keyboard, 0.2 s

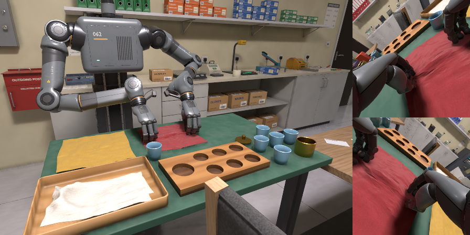R -103 364 782, 6 100 1, 47 -2 -88, 20, tips 17 28 124, 25 64 124, 6 65 124, -14 63 121. L 55 366 854, -3 100 -4, -36 2 93, 11, tips 17 -35 122, 25 -62 124, 6 -64 123, -14 -61 121. Base. Camera 381, 0 34 94, 100 -1 0

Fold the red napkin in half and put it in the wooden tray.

R> x1 L> s1 x6 thumb 0 -1 0 middle 0 1 0 ring 0 1 0
